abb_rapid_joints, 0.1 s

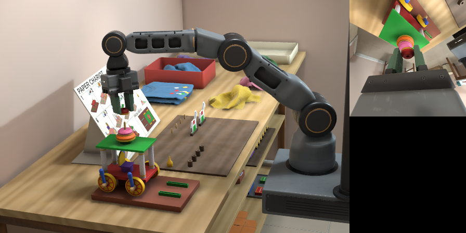R joints -20 43 46 7 94 62, 582 216 256, -9 10 -99, -66 -75 -1, 29. Torso joints 408. Base. Camera -93 1675 815, 31 -88 -35, -95 -32 -5
MoveAbsJ [-20.1,42.7,46.0,7.3,94.3,61.6], vmax, fine, tool0;
g_MoveTo 29.0;
Set_torso [408.3];
Set_base [0.0,0.0,0.0];

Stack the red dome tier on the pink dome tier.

MoveAbsJ [-22.2,43.2,45.5,8.0,94.9,64.8], vmax, fine, tool0;
g_MoveTo 25.1;
